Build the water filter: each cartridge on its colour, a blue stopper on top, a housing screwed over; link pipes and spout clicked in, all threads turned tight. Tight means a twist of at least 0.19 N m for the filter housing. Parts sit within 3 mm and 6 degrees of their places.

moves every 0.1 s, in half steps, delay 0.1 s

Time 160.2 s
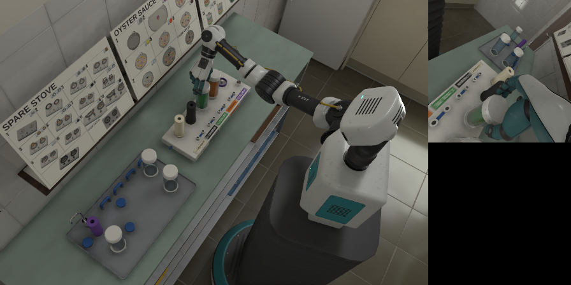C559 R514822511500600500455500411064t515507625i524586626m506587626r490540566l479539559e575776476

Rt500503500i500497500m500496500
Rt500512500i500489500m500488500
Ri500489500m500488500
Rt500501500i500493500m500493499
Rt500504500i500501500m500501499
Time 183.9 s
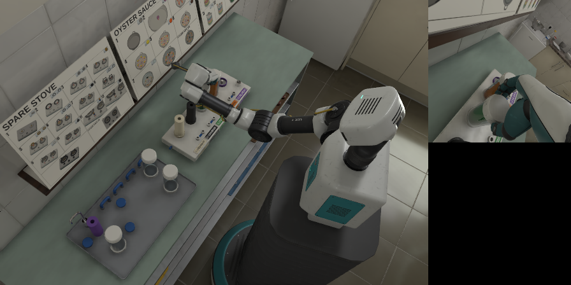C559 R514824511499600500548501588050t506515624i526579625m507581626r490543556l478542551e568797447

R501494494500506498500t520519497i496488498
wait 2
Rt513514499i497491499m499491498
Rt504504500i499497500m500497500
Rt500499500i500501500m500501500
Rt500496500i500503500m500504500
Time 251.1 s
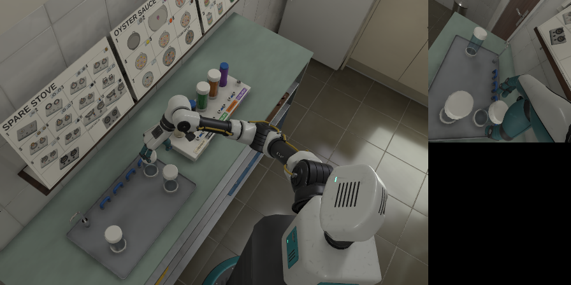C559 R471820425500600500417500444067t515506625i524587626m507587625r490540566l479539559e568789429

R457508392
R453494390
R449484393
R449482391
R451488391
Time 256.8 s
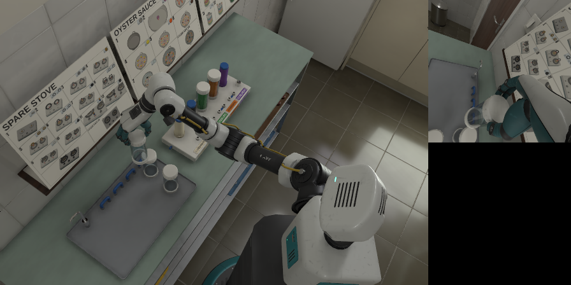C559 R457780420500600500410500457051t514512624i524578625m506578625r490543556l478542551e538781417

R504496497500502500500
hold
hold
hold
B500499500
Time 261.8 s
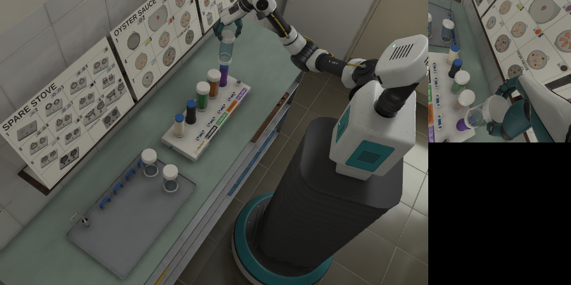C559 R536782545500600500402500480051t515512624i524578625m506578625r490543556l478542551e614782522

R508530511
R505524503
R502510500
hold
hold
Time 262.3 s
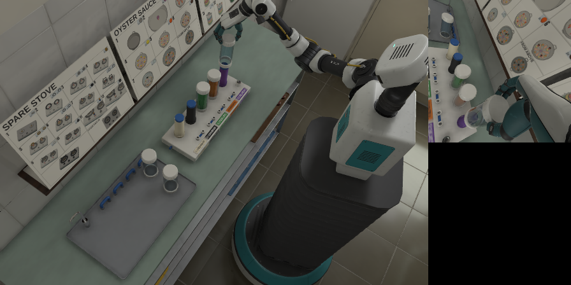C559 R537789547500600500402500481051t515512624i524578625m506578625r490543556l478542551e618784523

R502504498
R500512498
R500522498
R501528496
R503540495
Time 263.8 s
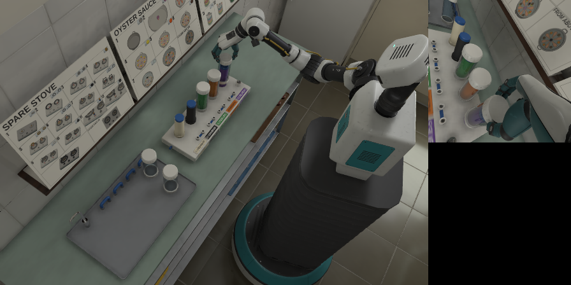C559 R537818547500600500402500481051t515512624i524578625m507578625r490543556l478542551e626795517

R501512496
R502506498
R504502499
R504500499
hold
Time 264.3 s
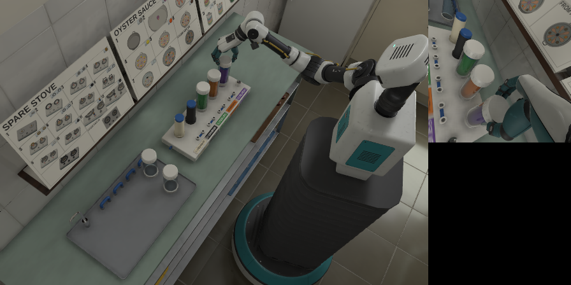C559 R537821547500600500402500481051t515513624i524579625m507579625r490543556l478542551e626796516

hold
R502494498500538500500
R502494498500576500500
R502494498500598500500
R502496498500602500500
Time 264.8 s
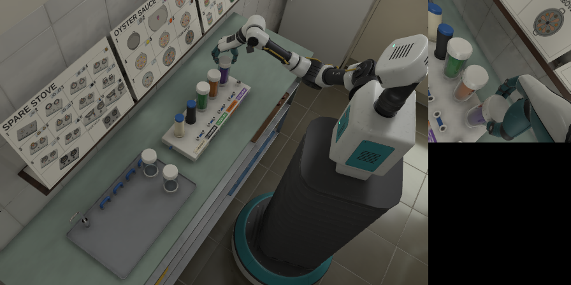C559 R537822547500600500401500513051t515513624i524579625m507579625r490543556l478542551e628799513

R502496498502602500500
R502496498502600500500
R502496498502600500500
R503496495502602498500
R503494495502600498500
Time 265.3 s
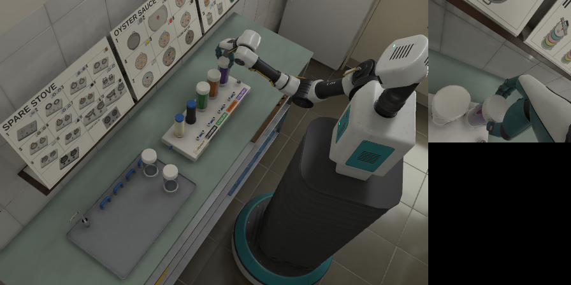C559 R537822547500600500445500584051t515513624i524579625m507579625r490543556l478542551e617807495

R501494496500602498500
R501496496500602500500
R501496496500602500500
R501496496500600498500
R501494496500594498500
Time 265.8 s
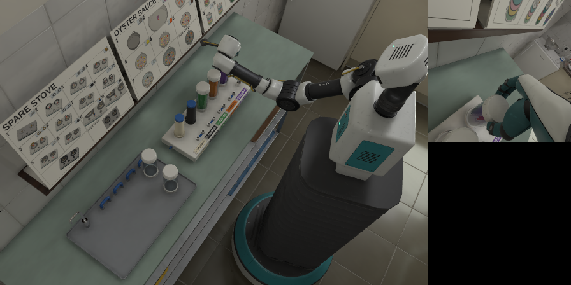C559 R537822548499600500529500596051t515513624i524579625m507579625r490543556l478542551e599800486

R501494496500562498500
hold
hold
R503494495500500500500
hold
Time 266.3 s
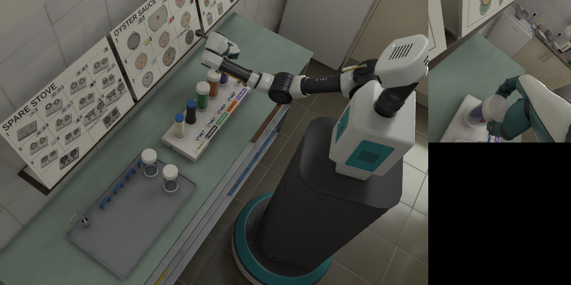C559 R537822548500600500561500579051t515513624i524579625m507579625r490543556l478542551e589791487

Rt500510499i499494499m500494499
Rt499500500i500499500m500500501
Rt500498500i500502500m500502500
Rt500496500i500504500m500504500
R501496496t500495500i500506500m500506499r500499502l500499501
Ri499506500r500497503l501497503
Rt499498500i500503500m499503500r500499505l501498505
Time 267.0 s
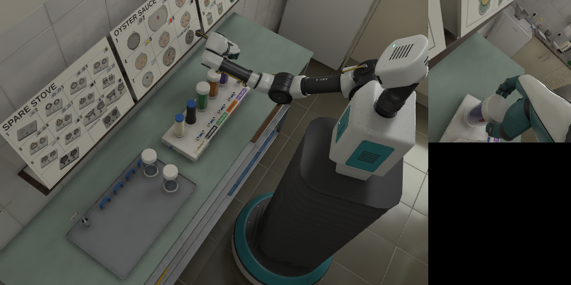C559 R537821547500600500561500579059t516509624i524583625m507583625r490543556l478542551e589790487

Rr500499503l500499504
R500496498500478500500t500501500r500501505l500500503
R500496498500438500500t500501500r500499505l500501503
R502498498500404502500r500499505
R506498497500392502500l500500502
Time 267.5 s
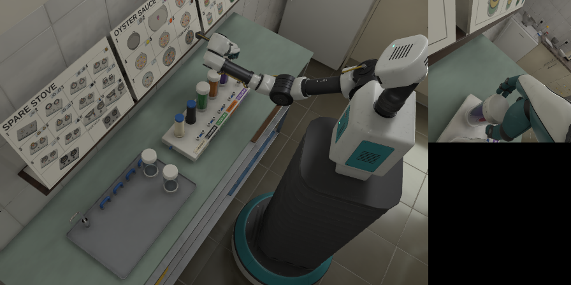C559 R537822547501600499546500589064t515507624i524586625m506586625r490541563l478539556e592794486

R504496497500390502500
R502496498502390500500
R500496498502390500500l501500501
R502496498500392500500
R502496498498390500500
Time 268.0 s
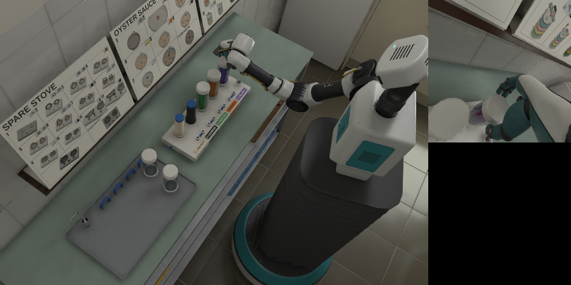C559 R537822547501600500456500590064t515508624i524586625m506586625r490540566l478539559e612807491

R501496496498390502500
R501496496498388502500
R502496498498390500500
R502496500498392500500
R500496498498392500500
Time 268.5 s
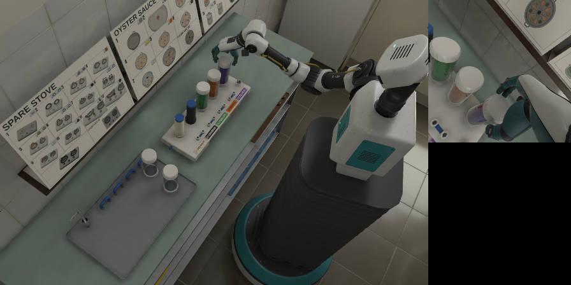C559 R537822547501600501401501516064t515508624i524586625m506586625r490540566l479540559e627802510

R500496498496390501500
R500494498496390501500
R500494500498398500500
R500496498500412500500
R501496496500424500500
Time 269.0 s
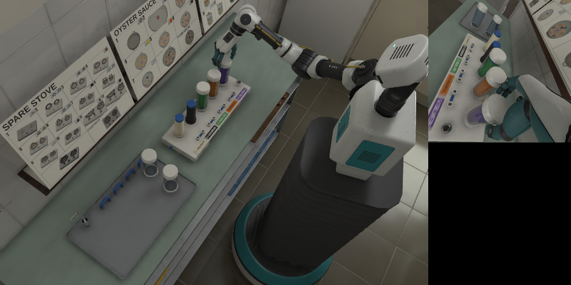C559 R537822548500600501427500431064t515508624i524586625m506586625r490540566l479540559e613787517

R503494495500440500500
R503492495500466500500
hold
hold
hold
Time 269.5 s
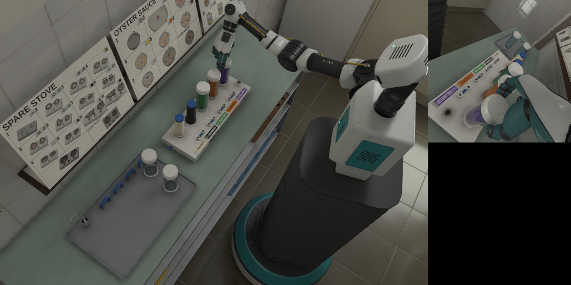C559 R537822547500600500461500408064t515508624i524586625m506586625r490540566l479540559e599776515

hold
Rt500505500i500495500m500495500
Rt500512500i500487500m500488500
Rt500512500m500488500
R503496495t500501500i499500500m500501500
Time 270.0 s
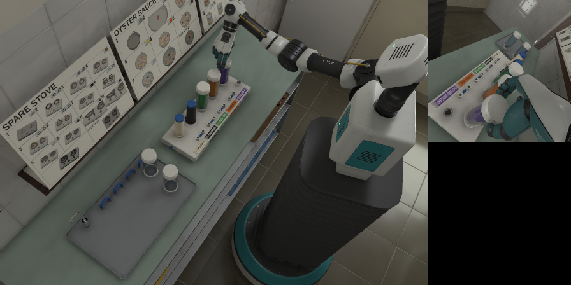C559 R537822547500600500461500408055t515511624i524581625m506582625r490540566l479540559e599776515

Rt500506500i499500500m500501499r500500499l500500499
Rt501512499i499498500m500499499r500500497l500500497
R504496497500502500500t501513499i500495500m500495499
R501496496500524500500t502514498i500492499m500493499r500500497
R501498496500550500500m500492499r500500497l501500498
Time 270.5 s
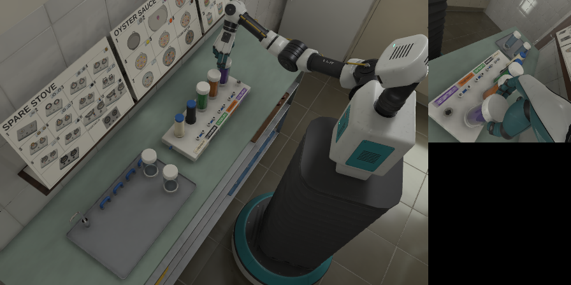C559 R537822548500600500461500408053t515513625i524581626m506581625r490540564l479540557e599776515

R503498495500568502500i499492499m500493499r500500497l501501498
R504496497500582502500r500500497l500501498
R504496497500598500500r500500497l500500498
R501498496500608500500l500500498
R501498496500610500500r500501497l500501498
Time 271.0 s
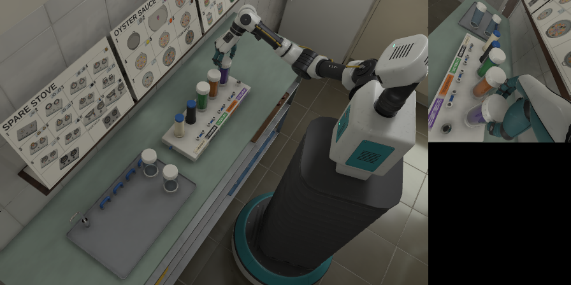C559 R537822548500600500416501446052t514513624i524580625m506580625r490540560l479540554e618791518

R501496496500612502500
R501498496500610500500
R501498496502612500500r499501499l500501499
R499498496502612500500
R499496496502612500500
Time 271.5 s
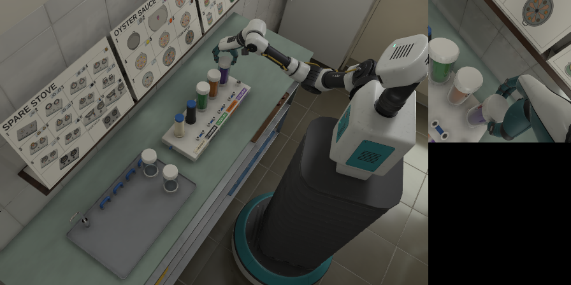C559 R537822547500600499406500535052t514513624i524580625m506580625r490541557l479542552e626804507

R499496496502612498500t504514499r500502499
R499498496502612498500
R499498496502612498500
R499498496502610498500
R499498496500610498500
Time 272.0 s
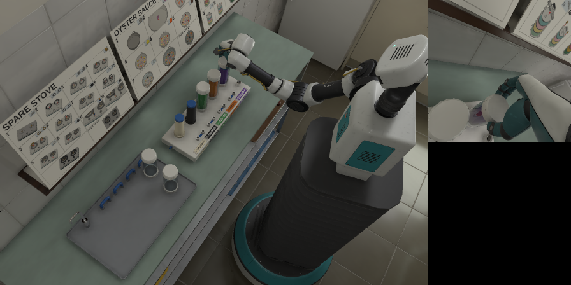C559 R537822547500600499475500597052t515513624i524580625m506580625r490543556l478542551e609806489

R500496498500610498500
R500496498502608498500
R499496496502578498500
hold
R502496498500508500500
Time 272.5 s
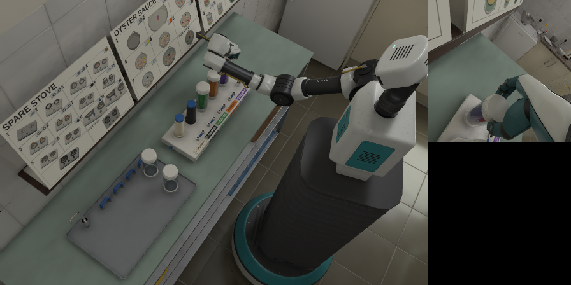C559 R537822547500600500558500582052t515513625i524580625m506580625r490543556l478542551e590792487

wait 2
Rt501509499i500496499m500496499
R500496498t500501500i500499500m500499500
Rt500498500i500502500m500502500
Rt500496500i500504500m500504500
Rt500495500i500505500m500506500r500499501l500499501
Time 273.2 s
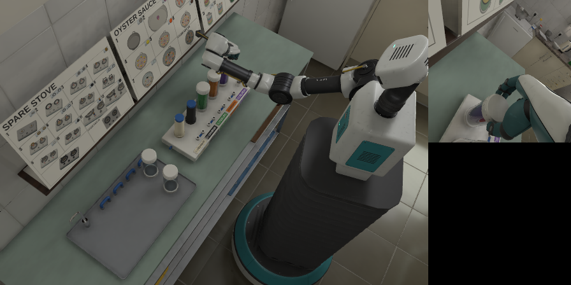C559 R537822547500600500561500580054t515512625i524581625m506580625r490543556l478542551e589791487

Rr500499502l500500503
Rt500498500r500498506l500499504
Rr500499504l501498506
R502496498500486500500r500499507
R502496498500446500500r500499505l500499502
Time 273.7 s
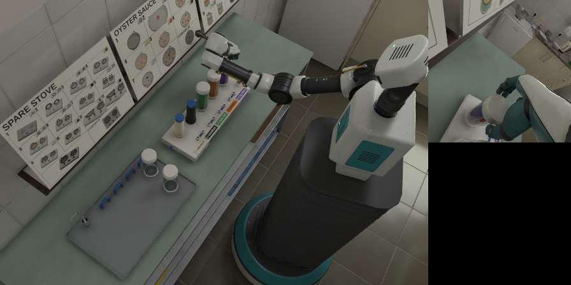C559 R537822547500600500561500580064t515507625i524586625m506586625r490541561l478541555e589791487

R502498498500410500500r500499503l500500502
R504498497500394500500r500500502
R504496497500390502500
R504496497500390502500l501499501
R502496498500390500500
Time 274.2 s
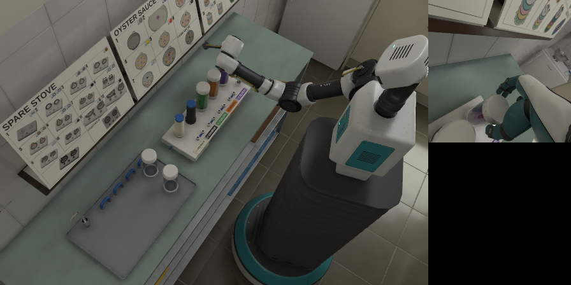C559 R537822547500600499496501600064t515507624i524586625m506586625r490540566l478540559e604804487

R500496498500390500500
R499496496500390502500
R501496496500390502500
R502496498498390500500
R502496498498388500500
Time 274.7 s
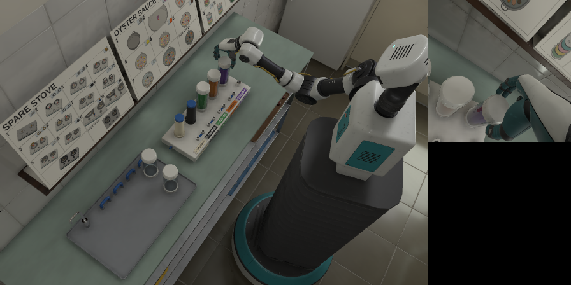C559 R537822547501600501417500556064t515507624i524586625m506586625r490540566l479539560e623806501

R502496498498390500500
R500496498498390500500
R500496500496392501500
R500494500496390501500
R502494498498396500500
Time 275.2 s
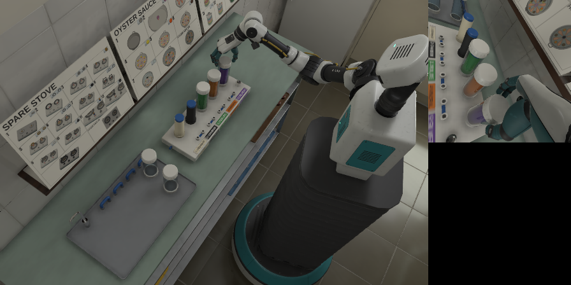C559 R537822547501600501406501465064t515507624i524586625m506586625r490540566l479539560e623794516

R501494496498410500500
R501496496498422500500
R502494498500436500500
R503494495500460500500
hold
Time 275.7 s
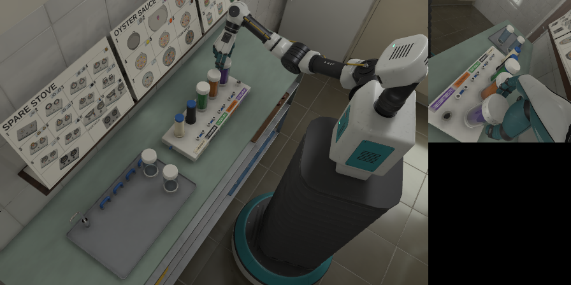C559 R537822548500600500455500411064t515507624i524586625m506586625r490540566l479539560e601778516

hold
hold
hold
Rt500502500i500497500m500498500
Rt500512500i500488500m500488500
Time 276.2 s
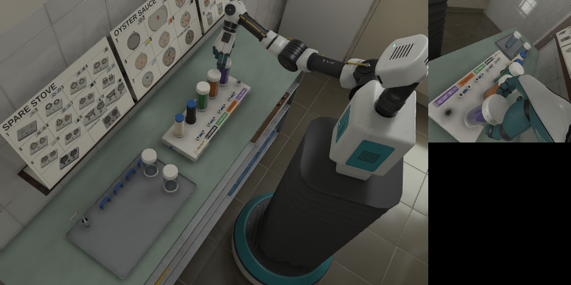C559 R537822547500600500461500408064t515507624i524586625m506586625r490540566l479539560e599775515

Ri500488500
Rt500511500i500493500m500489500
Rt500502500i499499500m500500499
Rt500508499i499497499m500499498r500500498l500501498
Rt501513498i499495499m500496498r500500497l500500497
R502496498502520500500i499494499l501500497
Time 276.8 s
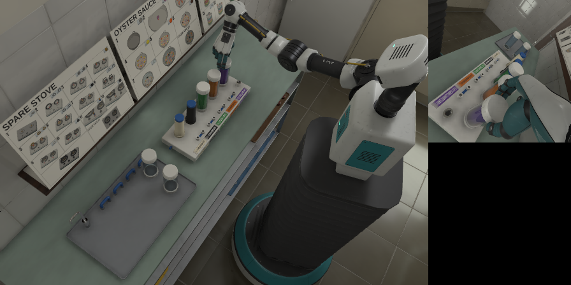C559 R537822547500600500461500408053t515512625i524580626m506580625r490540566l479539559e599776515

R502496498502546500500t501513498i499492499m500492499r500500497l501500497
R503496495500564502500r500500497
R504496497500580502500m500493499l500500498
R504496497500596500500r500500497l500500498
R502496498500606500500
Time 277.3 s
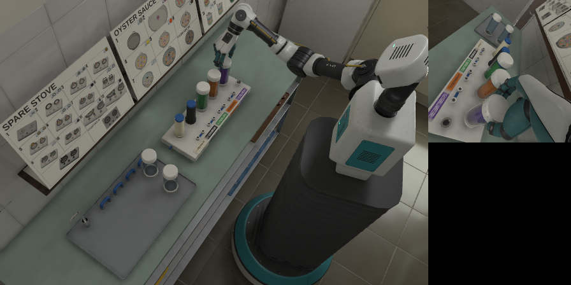C559 R537822547500600500429500430051t514513624i524579625m506580625r490540561l479539555e613787517

R501496496500610500500r500500497l500501498
R501496496500612500500
R501496496502612500500
R501496496502612500500t503513499r499501498l500501499
R501496496502612500500
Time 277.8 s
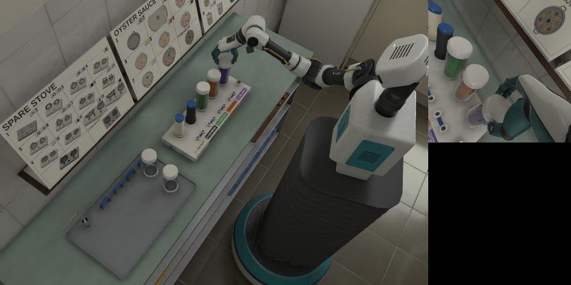C559 R537822547500600500401500514051t514513624i524579625m506580625r491540558l479540553e628801511

R502496498502610500500
R502496498502612498500r500502499l500501499
R501496496502612498500
R499496496502612498500
R499496496502610498500
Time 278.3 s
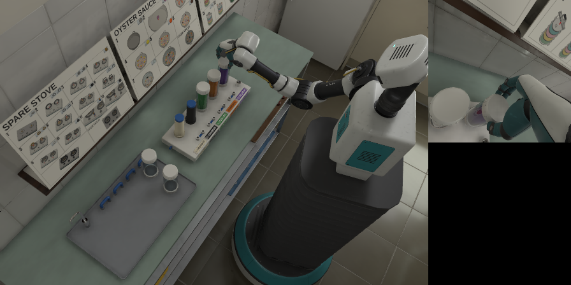C559 R537822547499600499454500589051t515513624i524579625m506580625r490542556l478542551e614807492

R499496496500610498500
R499496496500610498500
R499496496500612498500
R501494496499584496500
R501494496500544498500
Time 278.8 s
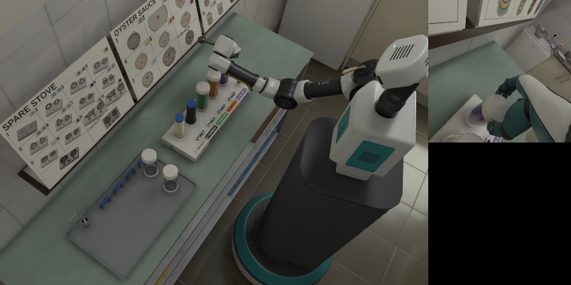C559 R537823547499600500545501589051t514513624i524579625m506580625r490543556l478542551e594795486

hold
hold
hold
hold
hold
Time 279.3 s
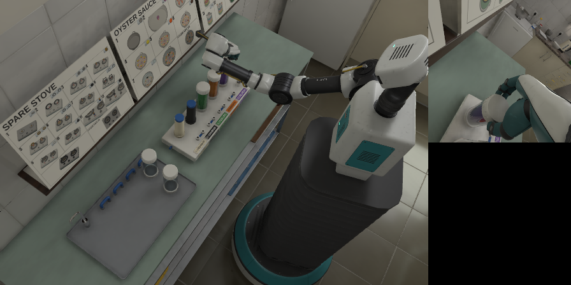C559 R537823547500600500561500579051t515513624i524579625m506580625r490543556l478542551e590791487

R499494496
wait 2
Rt502509499i499494500m500495499
Rt501503500i500498500m500499500
Rt500499500i500501500m500501500
Rt500496500i500503500m500503500
Rt500494500i500505500m500505500
Ri500505500m500505500r500498503l500500503
Rt500497500r500498506l501498505
Ri500501500m500501500r500499505l501497505
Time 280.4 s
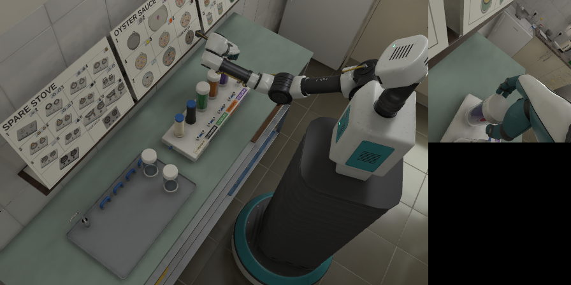C559 R537822547500600500561500579063t515507624i524586625m506586626r490541558l478542552e589791487

R502496498500490500500r500500503l501498505
R502496498500454500500t500501500r500500502l500500503
R502496498500416500500r500500502l500500502
R506498497502396500500r500500502l500500502
R504496497502392500500r500500502
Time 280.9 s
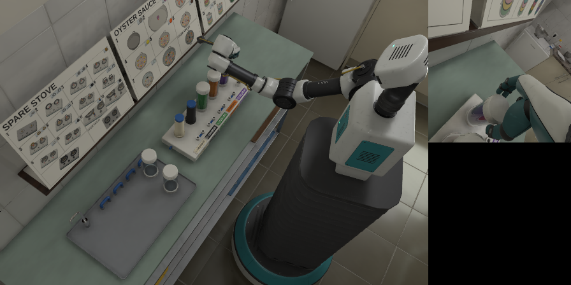C559 R537822547500600499528501596064t515508624i524586625m506586626r490541563l479540558e595797486

R504498497500390500500r500500502
R502496498500388500500r500500502
R500496498500390502500
R500496498500390502500
R502496498498392500500
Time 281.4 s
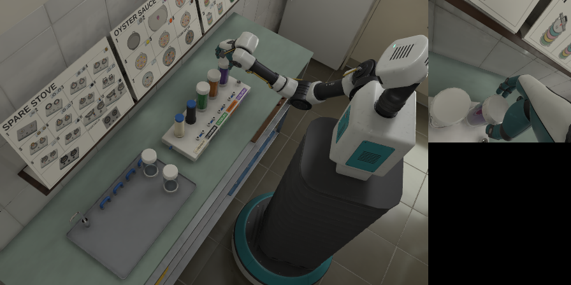C559 R537822547501600501438500579063t515508624i524586625m506586626r490541566l479539560e615807493

R502496498498390500500
R502496498498390500500
R502496498498390500500
R502496498498390500500
R502496498498390500500
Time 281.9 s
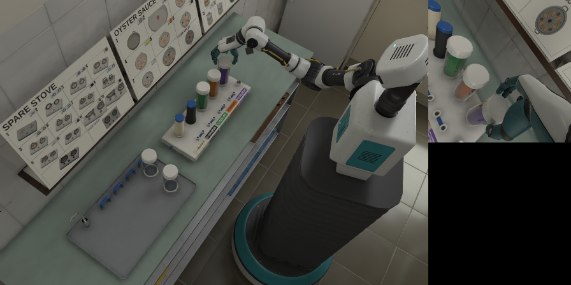C559 R537822547501600501400501497063t515508624i524586625m506586626r490541566l479539560e627800512

R500496498496390501500
R500494498496394501500
R500494498498404500500
R502494498500418502500
R501494496500432500500
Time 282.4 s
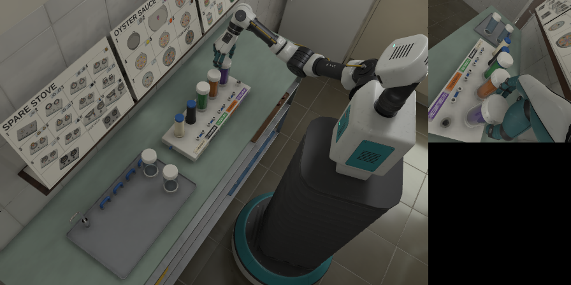C559 R537823547500600500439500421063t515508624i524586625m506586626r490541566l479539560e610786517

R503494495500456500500
hold
hold
hold
hold
